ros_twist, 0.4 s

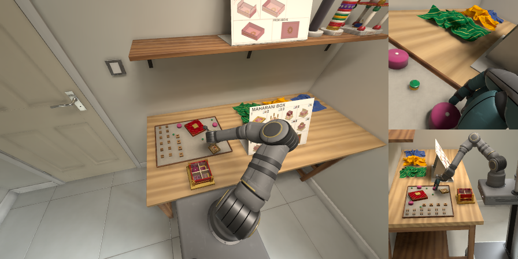R 509 -132 24, 42 7 -91, 18 -98 0, 25, tips 13 13 105, 13 65 106, 5 37 62. Base. Camera 16 140 715, 65 -15 -75, -23 -97 0

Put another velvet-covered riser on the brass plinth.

twist: {linear: {x: -0.002, y: 0.003, z: 0.026}, angular: {x: 0.00, y: 0.00, z: -0.02}}
gripper: {position: 0.006}
thumb: {thumb_x: 0.000, thumb_y: 0.008, thumb_z: 0.000}
index: {index_x: 0.000, index_y: -0.017, index_z: 0.000}
middle: {middle_x: 0.000, middle_y: 0.000, middle_z: 0.000}
cmd_vel: {linear: {x: 0.000, y: 0.000}, angular: {z: 0.000}}
